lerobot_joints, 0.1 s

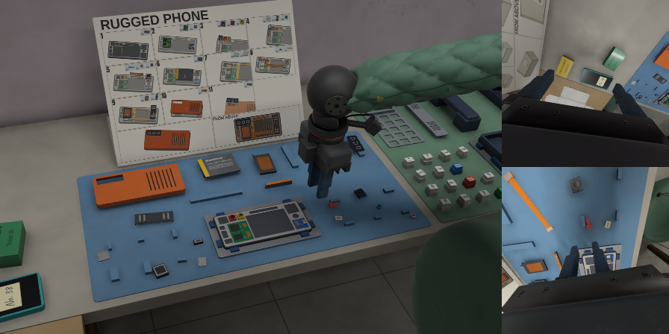R joints 116 53 -119 121 -82 75 -22, 658 -240 814, 1 0 -100, -100 8 -1, 25. L joints 109 59 -94 96 -79 101 -143, 783 424 997, 0 0 -100, 0 -100 0, 110. Torso joints 464. Camera 34 266 1506, 67 -38 -64, -47 -88 4
{"right_j1.pos": 115.5, "right_j2.pos": 53.2, "right_j3.pos": -119.2, "right_j4.pos": 121.0, "right_j5.pos": -81.8, "right_j6.pos": 74.9, "right_j7.pos": -22.4, "right_grip.pos": 23, "left_j1.pos": 108.7, "left_j2.pos": 59.4, "left_j3.pos": -94.0, "left_j4.pos": 95.9, "left_j5.pos": -79.5, "left_j6.pos": 100.8, "left_j7.pos": -142.8, "left_grip.pos": 100, "t1.pos": 464.2}

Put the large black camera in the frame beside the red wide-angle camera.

{"right_j1.pos": 116.6, "right_j2.pos": 59.2, "right_j3.pos": -120.8, "right_j4.pos": 121.7, "right_j5.pos": -82.8, "right_j6.pos": 76.4, "right_j7.pos": -29.4, "right_grip.pos": 23, "left_j1.pos": 108.7, "left_j2.pos": 59.4, "left_j3.pos": -94.0, "left_j4.pos": 95.9, "left_j5.pos": -79.5, "left_j6.pos": 100.7, "left_j7.pos": -142.8, "left_grip.pos": 100, "t1.pos": 465.1}
